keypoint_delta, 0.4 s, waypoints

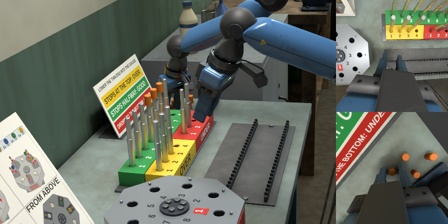R -41 665 1695, -18 96 23, 79 0 61, 38. L 44 478 1170, -35 91 20, 49 0 87, 28. Base. Camera 681, -3 37 93, 100 8 0

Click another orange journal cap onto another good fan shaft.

R500502500529500523469500477 L500500500 B500500500
